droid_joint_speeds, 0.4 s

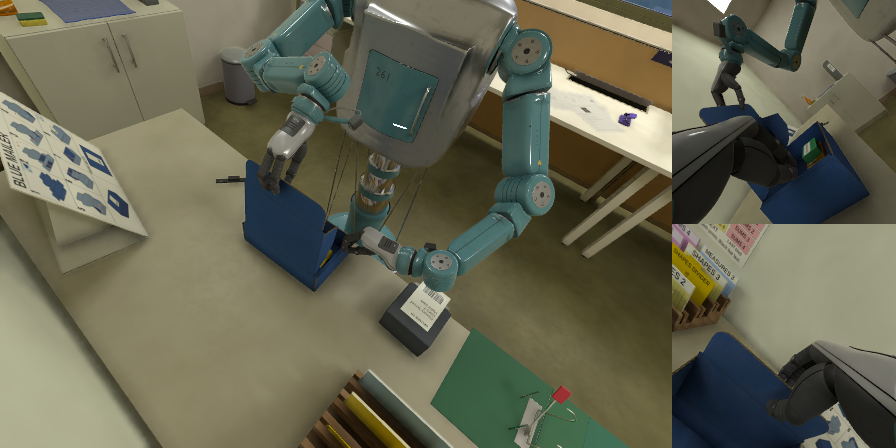R joints 65 13 -62 101 15 -95 64, 551 -24 280, 22 0 -98, 97 -2 22, 24, tips 15 28 124, 21 66 125, 4 67 125. L joints 37 37 -46 70 127 -61 -95, 470 132 108, 7 -59 -81, -10 80 -59, 0, tips 15 -40 125, 21 -52 126, 5 -51 125. Torso joints 369. Base. Camera 902 276 728, -58 -27 -77, -56 81 15

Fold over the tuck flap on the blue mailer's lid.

[0.00, 0.00, 0.00, -0.02, 0.00, 0.01, 0.00, 0.75, 0.000, 0.000, 0.000, 0.000, 0.000, 0.000, 0.000, 0.000, 0.000, 0.06, -0.29, 0.01, -0.47, -0.04, -0.10, -0.26, 1.00, 0.003, -0.019, -0.007, -0.001, 0.014, -0.005, 0.000, 0.009, -0.004, 0.000, 0.000, 0.000, 0.000]
